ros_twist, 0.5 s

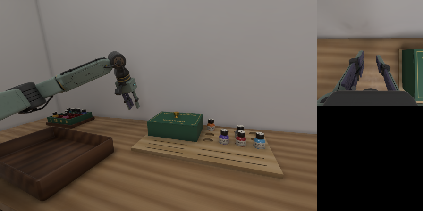R 868 0 118, 41 0 -91, -1 -100 0, 33. Base. Camera 184 -436 293, 90 38 -23, 38 -92 -6

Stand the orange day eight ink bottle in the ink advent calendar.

twist: {linear: {x: 0.001, y: -0.245, z: 0.001}, angular: {x: -0.01, y: 0.03, z: -0.01}}
gripper: {position: 0.033}
cmd_vel: {linear: {x: 0.000, y: 0.000}, angular: {z: 0.000}}
